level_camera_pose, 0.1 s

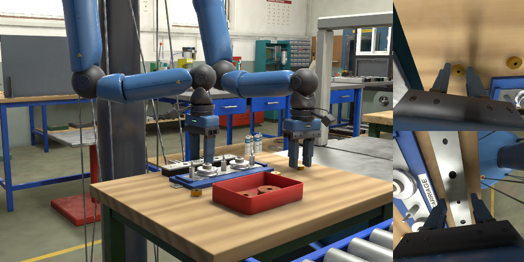R 15 279 1166, 0 100 0, -60 -1 80, 53. L 290 290 1161, 0 100 0, -91 0 -41, 36. Base. Camera 1191, 0 17 99, 100 0 0
R504570542500600500440499580053 L573573540500600500409500459036 B500500500

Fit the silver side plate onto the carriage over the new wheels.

R504571542500600500440500580053 L573574540500600500409500459036
